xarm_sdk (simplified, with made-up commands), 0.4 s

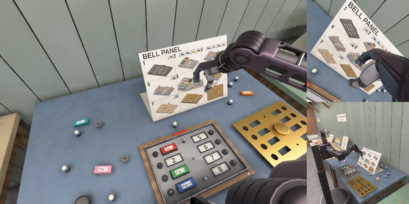R 426 -338 204, -5 1 -100, 100 1 -5, 45, tips 13 11 105, 20 68 105, 5 68 105, -8 34 55, -18 33 50. Base. Camera 122 -32 562, 61 -23 -76, -36 -93 0
arm.set_servo_cartesian([426.2, -338.1, 203.6, -177.0, -0.5, 90.3])
arm.set_gripper_position(473)
arm.move_thumb(12.6, 10.6, 104.7)
arm.move_index(20.0, 67.7, 105.2)
arm.move_middle(5.3, 68.4, 105.4)
arm.move_ring(-8.1, 34.3, 54.9)
arm.move_little(-18.2, 33.2, 49.8)
base.move(0.0, 0.0, 0.0)

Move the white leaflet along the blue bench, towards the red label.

arm.set_servo_cartesian([492.4, -354.3, 281.1, -174.9, -0.2, 90.7])
arm.set_gripper_position(471)
arm.move_thumb(12.6, 10.1, 104.7)
arm.move_index(20.0, 67.3, 105.2)
arm.move_ring(-8.1, 34.3, 55.0)
arm.move_little(-17.9, 33.3, 49.2)
base.move(0.0, -0.1, 0.0)
